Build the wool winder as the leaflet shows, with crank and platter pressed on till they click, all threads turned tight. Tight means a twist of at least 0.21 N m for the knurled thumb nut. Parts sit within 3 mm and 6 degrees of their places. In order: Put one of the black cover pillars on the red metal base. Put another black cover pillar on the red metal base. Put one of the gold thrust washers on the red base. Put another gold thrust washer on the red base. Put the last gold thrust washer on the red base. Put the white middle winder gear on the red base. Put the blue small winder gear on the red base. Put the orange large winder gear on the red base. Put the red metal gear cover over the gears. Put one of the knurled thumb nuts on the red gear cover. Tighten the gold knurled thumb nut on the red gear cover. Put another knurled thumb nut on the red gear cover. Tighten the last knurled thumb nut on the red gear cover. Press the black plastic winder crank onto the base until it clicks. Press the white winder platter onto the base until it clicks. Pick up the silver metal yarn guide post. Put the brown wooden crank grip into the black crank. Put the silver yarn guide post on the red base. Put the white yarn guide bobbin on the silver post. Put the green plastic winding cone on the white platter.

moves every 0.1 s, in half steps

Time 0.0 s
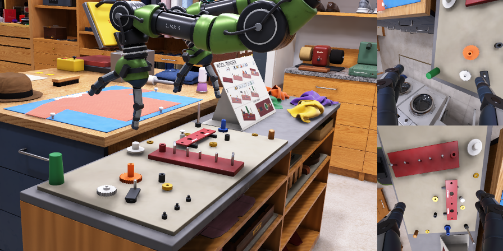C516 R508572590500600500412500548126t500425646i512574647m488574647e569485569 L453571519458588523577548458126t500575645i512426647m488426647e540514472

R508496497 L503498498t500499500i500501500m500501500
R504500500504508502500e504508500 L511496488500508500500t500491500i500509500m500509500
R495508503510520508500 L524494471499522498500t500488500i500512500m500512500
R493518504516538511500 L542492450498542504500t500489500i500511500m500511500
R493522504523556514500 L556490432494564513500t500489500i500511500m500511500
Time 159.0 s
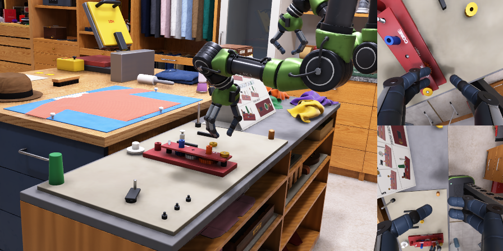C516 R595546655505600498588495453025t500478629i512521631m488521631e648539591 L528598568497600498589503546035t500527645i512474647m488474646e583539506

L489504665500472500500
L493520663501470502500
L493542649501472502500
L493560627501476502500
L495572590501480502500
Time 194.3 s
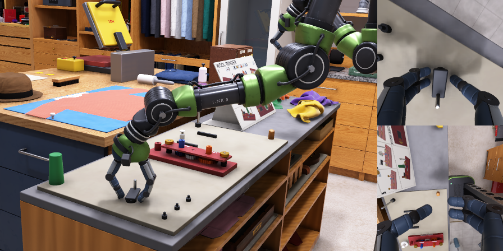C516 R595546655505600498588495453025t500478629i512521631m488521631e648539591 L468619491502600500401502511033t500526645i512476647m488476647e566537499

Lt500496500i500505500m500505500
Lt500496500i500505500m500505500
Lt500496500i500505500m500505500
Lt500501500i500505500m500501500
Lt500495498i500504498m500505498
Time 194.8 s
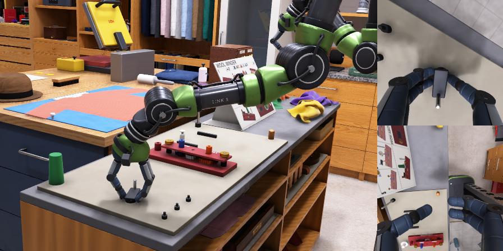C516 R595546655505600498588495453025t500478629i512521631m488521631e648539591 L468619491502600500401502511025t500522645i512481647m488481647e566537499

Lt500483493i500512495m500513495
Lt500473488i500519492m500520492
Lt500472487i500521491m500522491
hold
Lt500474488i500522491
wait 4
L503498501
hold
hold
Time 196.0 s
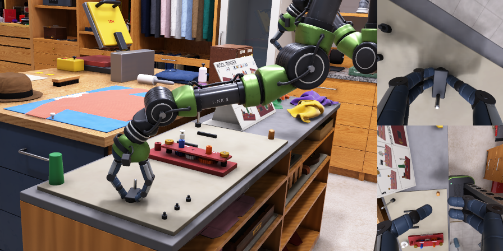C516 R594546655505600498588495453025t500478629i512521631m488521631e648539591 L468619491502600500401502511021t500520644i512482646m488482646e566537499

L504478502500506500500
L507456507500514500500
L519432521500528500500
L534420537500546500500
L554418563501566497500
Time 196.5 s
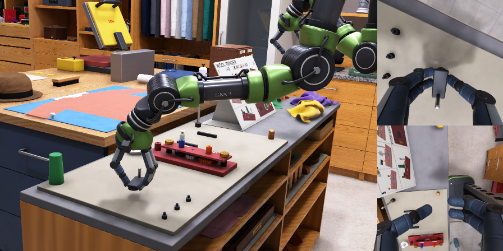C516 R594546655505600498588495453025t500478629i512521631m488521631e648539591 L470610494502600499403502525021t500520644i512482646m488482646e570538500

L571424582501582497500
L580438596501592497500
L585452600501598497500
L585468600501600497500
L583480601501600497500
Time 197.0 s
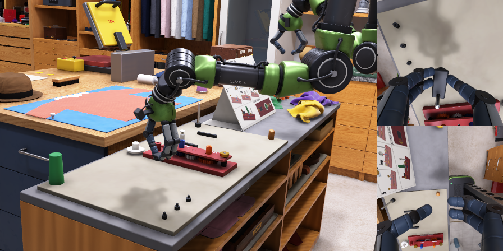C516 R595546655505600498588495453025t500478629i512521631m488521631e648539591 L485598512502600497436504577021t500520644i512482646m488482646e582539502

L586490601501600497500
L586496601501600497500
L588500605501600497500
L590504608501600497500
L595508612501596497500
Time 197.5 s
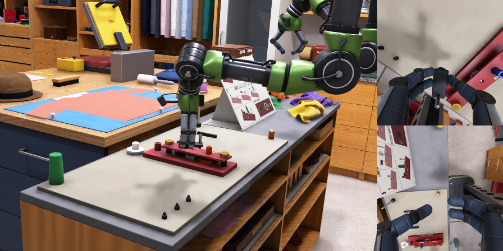C516 R595546655505600498588495453025t500478629i512521631m488521631e648539591 L503597533500600495502505600021t500520644i512482646m488482646e587539502

L595512612501590497500
L583516596501572497500
L566518574501554497500
L541516545
L522510522502514499500
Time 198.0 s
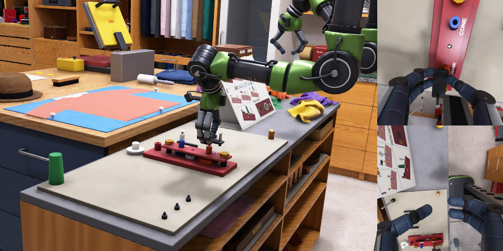C516 R595546655505600497588495453025t500478629i512521631m488521631e648539591 L518600552498600494548506587021t500520644i512482646m488482646e588539502

hold
hold
hold
L502502506487502494500
L500506514473502492500
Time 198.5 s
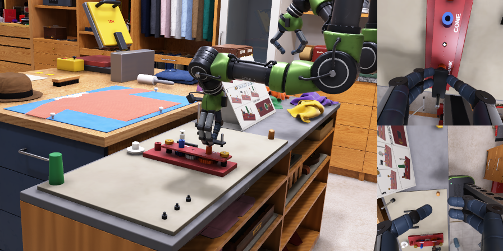C516 R595546655504600498588495453025t500478629i512521631m488521631e648539591 L519601553499600492550507586021t500520644i512482646m488482646e588539502

L498508518463502488500
L498508516462500489500
L499506510471500493500t500475489i500522490m500523490
L502504503
L503502498
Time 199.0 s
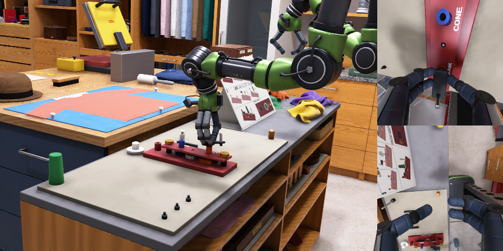C516 R594546655505600497588495453025t500478629i512521631m488521631e648539591 L518602555505596471552522583021t500520644i512482646m488482646e578539508

L504502492
L503500491
L502500489503500501500
L502502489514500503500
L503502491526500507500
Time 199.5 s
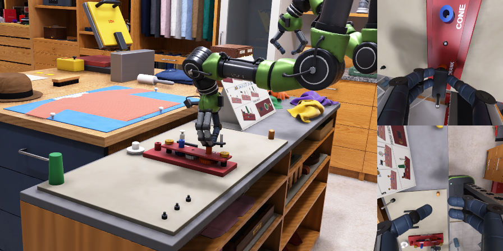C516 R595546655505600497588495453025t500478629i512521631m488521631e648539591 L519603554504597475552519583021t500520644i512482646m488482646e579539507

L505504489534500508500
L504506492537500509500
L504506495529500507500
hold
hold
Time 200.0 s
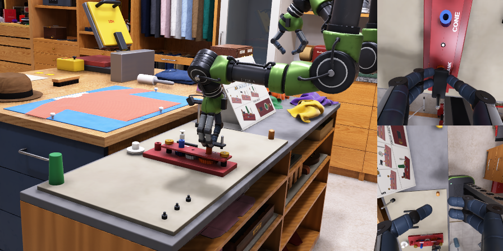C516 R595546655504600497588495453025t500478629i512521631m488521631e648539591 L519603553499600494551505586020t500520644i512482646m488482646e587539503

L502506499
hold
hold
L502494499
L502484499
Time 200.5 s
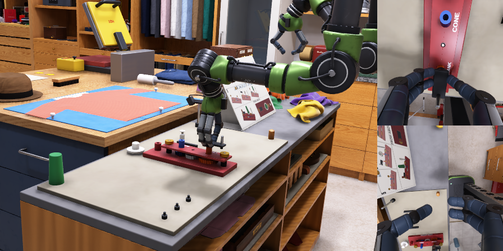C516 R595546655505600497588495453025t500478629i512521631m488521631e648539591 L519602553499600494551505586020t500520644i512482646m488482646e587539502

L502484499
hold
hold
hold
hold
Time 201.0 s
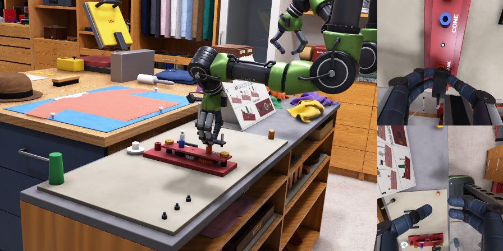C516 R595546655504600497588495453025t500478629i512521631m488521631e648539591 L519601553499600495551505586020t500520644i512482646m488482646e587539502

hold
L497502495505498485500
L492506491509498470500
L486508490511498459500
L486508493511498459500
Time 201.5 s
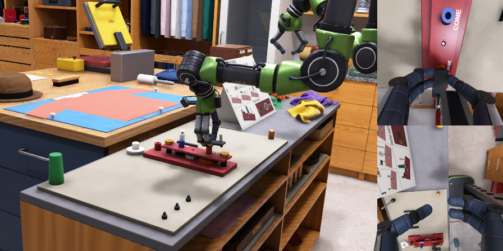C516 R595546655504600497588495453025t500478629i512521631m488521631e648539591 L518602552515599499550493586020t500520644i512482646m488482646e582539505

L489506495509498470500
L496504498
L503502498
L509502499
L510500501
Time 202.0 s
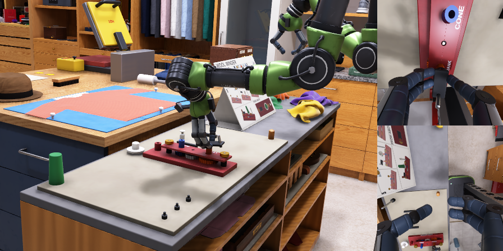C516 R595546655504600498588495453025t500478629i512521631m488521631e648539590 L518603552525597502548485586020t500520644i512482646m488482646e575538506

L511500502499500503500
L511502502497500514500
L511502502493500526500
L510502501490502535500
L507502500489500538500
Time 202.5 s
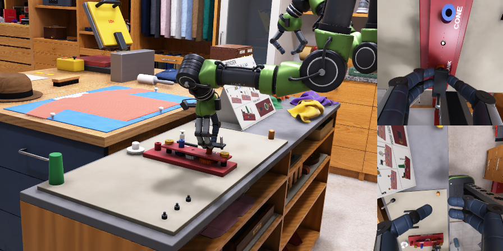C516 R594546655505600497588495453025t500478629i512521631m488521631e648539591 L519603553511599498550496587020t500520644i512482646m488482646e582539505

L506502498493500529500
hold
hold
hold
L500498500
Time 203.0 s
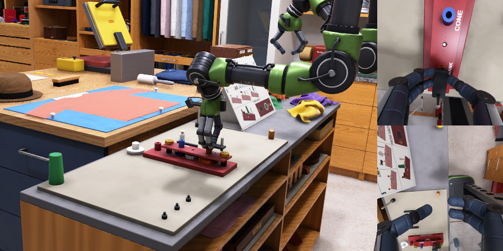C516 R594546655505600497588495453025t500478629i512521631m488521631e648539591 L519604553501600496550503587020t500520644i512482646m488482646e587539502

hold
hold
L502504499
L502510499
L501516497
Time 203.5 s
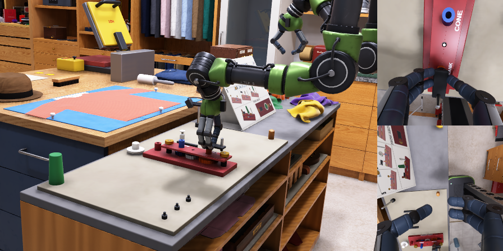C516 R595546655504600497588495453025t500478629i512521631m488521631e648539591 L519604553501600496550503587020t500520644i512482646m488482646e587539502

L501522497
L501526497
L501526497
L501526497t500474488i500521492m500521492
L501524497
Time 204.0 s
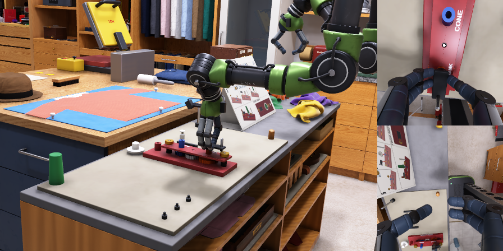C516 R595546655504600498588495453025t500478629i512521631m488521631e648539591 L519605553501600496550503587020t500519644i512482645m488482645e586539503

L502516496
L502506496
L502498496
L501488497
L502484499
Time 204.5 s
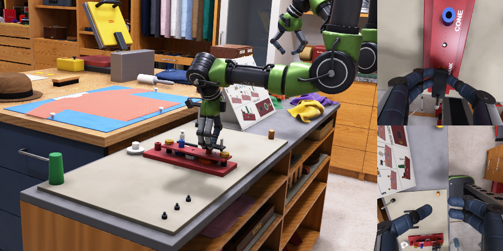C516 R594546655505600497588495453025t500478629i512521631m488521631e648539591 L519604553501600496550503587021t500519644i512482646m488481646e587540502

L502482499
hold
L503492498m500523490
hold
hold
L502492499
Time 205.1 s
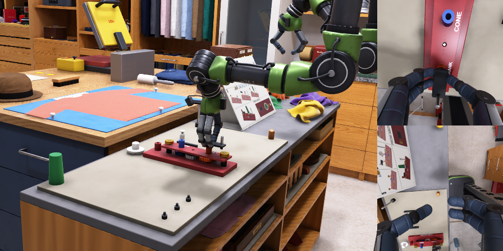C516 R595546655505600497588495453025t500478629i512521631m488521631e648539591 L519603553501600496550503587021t500520644i512482646m488482646e587539502

L502488499
hold
hold
hold
L502502499t500486495i500511496m500511496
L502512499t500499500i500501500m500500501
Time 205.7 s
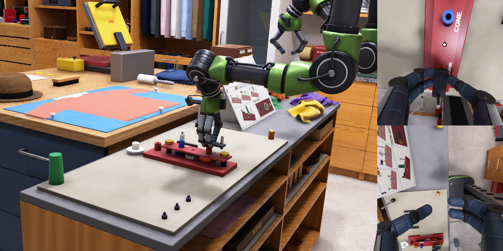C516 R594546655505600497588495453025t500478629i512521631m488521631e648539590 L519602553501600496550503587021t500520644i512482646m488482646e587539502

L502512499t500501500i500499500m500499500
L503506498t500503500i500497500m500498500
L502482499t500503499i500497499m500497499
L497452499
L489418502500498500500t500501500i500497500m500496500
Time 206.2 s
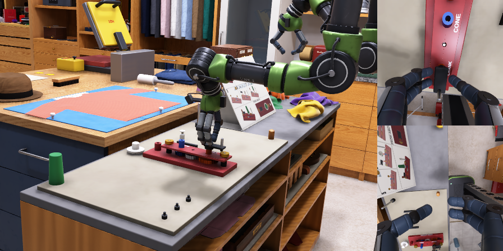C516 R594546655505600497588495453025t500478629i512521631m488521631e648539591 L518599553501600496550503587029t500524644i512478646m488478646e587539502

L476390507501494502500t500501501i500497501
L454376514499492503500t500501501i500497501
L432374521499490503500t500500501i500500501m500500501
L408382527498490501500t500498500i500502500m500503500
L391394534498488501500t500499501i500501500m500501500
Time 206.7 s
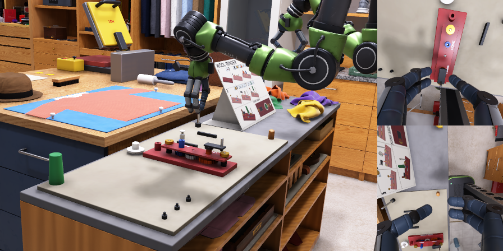C516 R595546655504600497588495453025t500478629i512521631m488521631e648539591 L506575557500600496544504590030t500524645i512477647m488477647e577539507

L374412538498488501500
L366428540499488503500
L360448542499490503500
L363464543499490503500
L380478536499492503500
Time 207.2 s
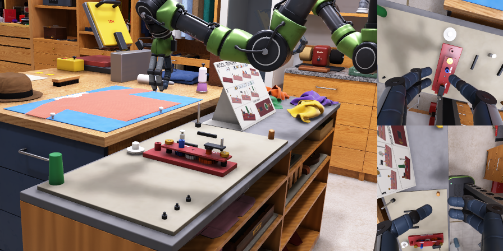C516 R594546655505600498588495453025t500478629i512521631m488521631e648539590 L478563565500600495537505593030t500524646i512477647m488477647e551530518

L406488528
L442494517
hold
hold
hold
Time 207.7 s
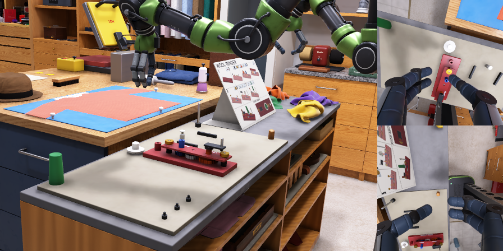C516 R595546655505600498588495453025t500478629i512521631m488521631e648539590 L468562568499600495536505593030t500524646i512477647m488477647e540524522

hold
hold
B500496500
B499486500
B498476500
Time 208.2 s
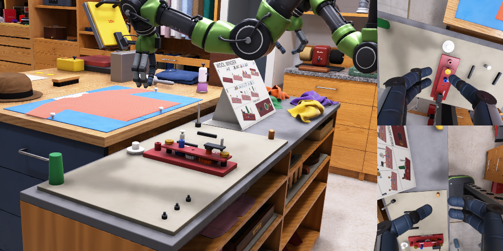C516 R596545657505600498588495453025t500478629i512521631m488521631e649539592 L469563570499600495536505593030t500524646i512477647m488477647e541524524

B498474501
B499482500
hold
hold
hold
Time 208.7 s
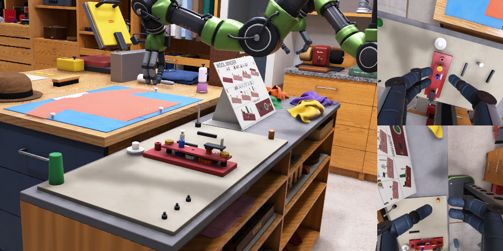C516 R601546664504600497588495453025t500478629i512521631m488521631e654539599 L474562578498600495536506593030t500524646i512477647m488477647e546524531

hold
hold
hold
hold
hold
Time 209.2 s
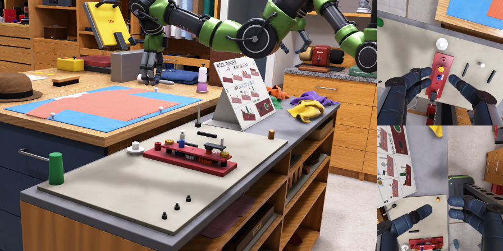C516 R600546664504600497588495453025t500478629i512521631m488521631e654539598 L474562577499600495536505593030t500524646i512477647m488477647e546524530

hold
hold
hold
hold
hold
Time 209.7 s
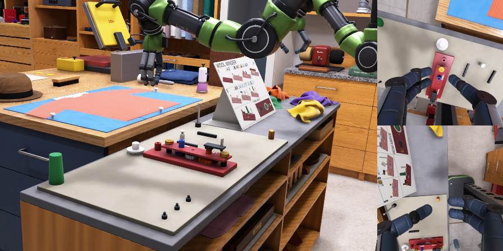C516 R600546663505600498588495453025t500478629i512521631m488521631e654539599 L473562576499600495536505593030t500524646i512477647m488477647e546524530

R504504502 L504502502
R503512501e499512503 L503510501e498512501
R502526499e499526503 L502524499e498526501
R501540497e499542503 L501540497e498540501
R501552497e502550499 L501554497e498548501
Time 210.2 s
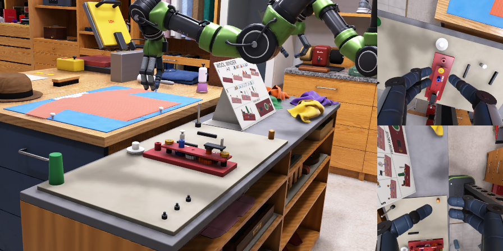C516 R600551663505600497588495453025t500478629i512521631m488521631e654542598 L473567577499600495536505593030t500524646i512477647m488477647e546527530

R502562499e502552496 L502562499e500554500
R503564501e504554495 L503564498e500554500
R504556499e500554500 L504556499e500554500
R503552498e498554501 L504552499e498554501
R502552499e499556503 L502550499e498554501
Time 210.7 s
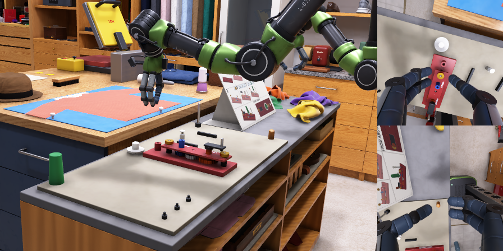C516 R600563663505600497588495453025t500478629i512521631m488521631e654553598 L473579577499600495536505593030t500524646i512477647m488477647e546539530

R502554499e499556503 L502554499e498554501
R502554499e499556503 L502554499e498554501
R502554499e499556503 L502554499e498554501
R502552499e499556503 L502552499e498554501
R502554499e498556501 L502554499e498554501
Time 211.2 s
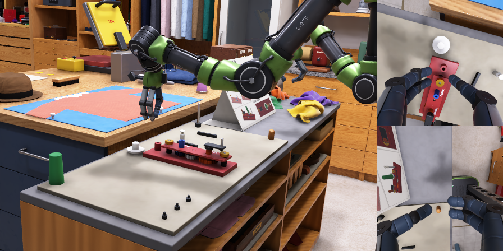C516 R600574663505600497588495453025t500478629i512521631m488521631e654565598 L473591577499600495536505593030t500524646i512477647m488477647e546550530

R502554499e499556503 L502554499e498554501
R502556499e498556501 L502554499e498554501
R502554499e499556503 L502554499e498554501
R502550499e498556504 L502550499e498554501
R502542499e494556509 L502542499e497552502
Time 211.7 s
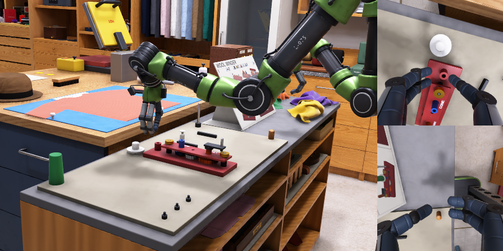C516 R600586663505600498588495453025t500478629i512521631m488521631e654576598 L473602577499600495536505593030t500524646i512477647m488477647e546561530

R502530499e492544510 L502528499e497540502
hold
hold
hold
hold
L477510505500492500500
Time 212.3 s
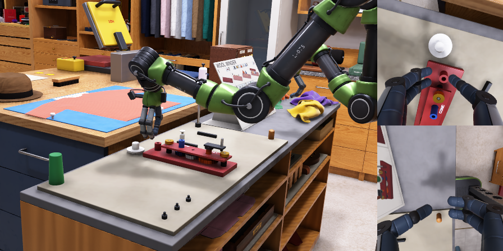C516 R600588663505600497588495453025t500478629i512521631m488521631e654582599 L473605577499600495536505593030t500524646i512477647m488477647e546567530

L452518515501486502500
L431524519501480502500
L429524520503480501500
L449516514
L473508506501492502500
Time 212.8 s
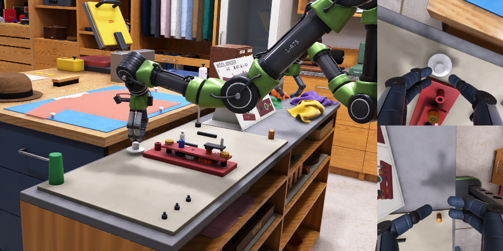C516 R600589663505600497588495453025t500478629i512521631m488521631e654582599 L462609580500600496525504597030t500524646i512477647m488477647e537560533

hold
hold
hold
hold
L502506499
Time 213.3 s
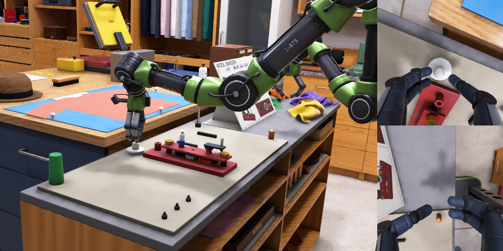C516 R600589663505600497588495453025t500478629i512521631m488521631e654582599 L460610580499600496524505597030t500524646i512477647m488477647e537560533

L503512498
L503518498
L503522498
L503522498
L502520499
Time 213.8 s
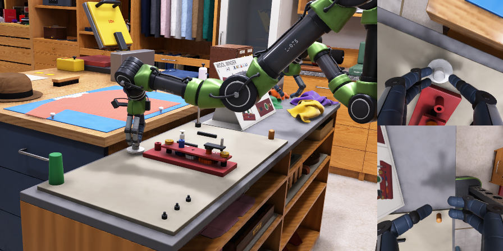C516 R600589663505600498588495453025t500478629i512521631m488521631e654582599 L460613580499600496524505597030t500524646i512477647m488477647e537560533

L502516499
L502510499
hold
L503502501
hold
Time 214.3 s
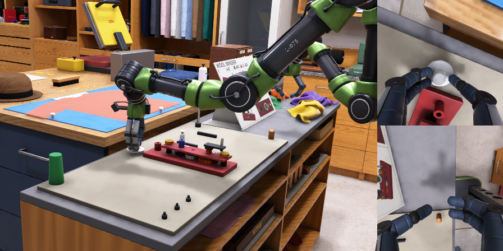C516 R600589663505600497588495453025t500478629i512521631m488521631e654582599 L460616580499600496524505597030t500524646i512477647m488477647e537560533

Lt500494500i500505500m500505500
L502498499
Lt500499500i500505500m500505500
Li500500499m500505500
Li500499500m500505500
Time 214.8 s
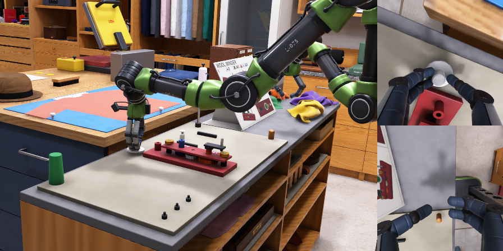C516 R600589663505600497588495453025t500478629i512521631m488521631e654582599 L460616580499600496524505597022t500521646i512481646m488482647e537560533

Lm500505500
Lm500506500
Lm500506500
Lm500506500
Lt500498499m500501499
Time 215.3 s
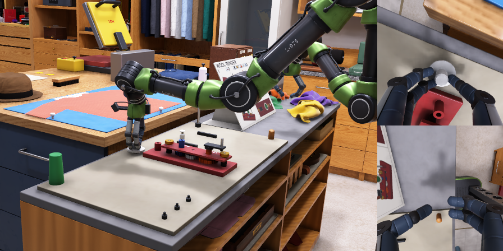C516 R600589663505600497588495453025t500478629i512521631m488521631e654582599 L460616580499600496524505597021t500523646i512480647m488489647e537560533

Lt500490497i500506498m500506497
Lt500486495i500509497m500509496
Lt500488496m500509496
Lt500490497i500509498m500510496
Lt500488496i500511497m500512495
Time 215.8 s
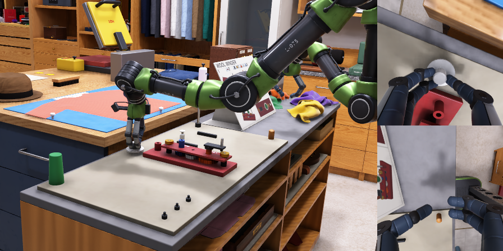C516 R600589663505600497588495453025t500478629i512521631m488521631e654582599 L460616580499600496524505597013t500517644i512483646m488491646e537560533

Lt500486494i500512496m500513494
hold
Lt500485494i500513495m500513494
L502496499
L502482499500498500500
